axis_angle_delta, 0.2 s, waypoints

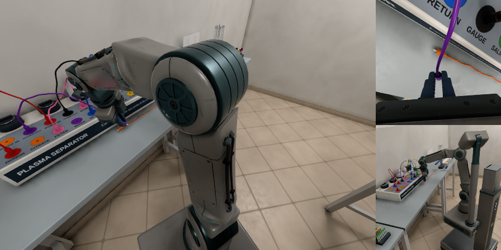R 492 131 70, 21 -15 -97, 82 -51 26, 12. Base. Camera -5 110 452, 64 -35 -69, -49 -87 0

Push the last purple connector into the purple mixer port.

position: 0.5 4.3 3.1; rotation: 0.86 -0.41 -0.30 16.8; gripper: 0.0
base: 0.0 0.0 0.0
